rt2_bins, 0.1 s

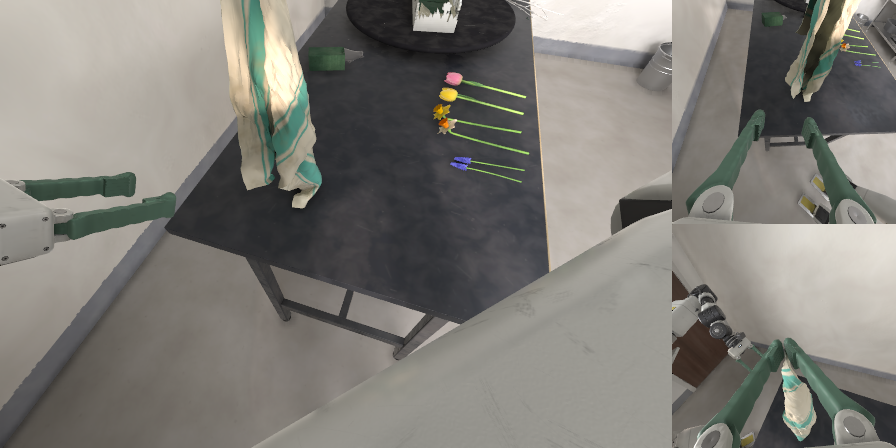R 601 -137 517, 29 89 -34, 95 -31 0, 2. L 521 88 201, 44 -63 -64, -82 -57 0, 60. Camera 189 -32 505, 49 -25 -84, -45 -89 0

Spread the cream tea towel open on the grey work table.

0 128 128 128 128 128 128 255 128 128 128 128 128 128 131
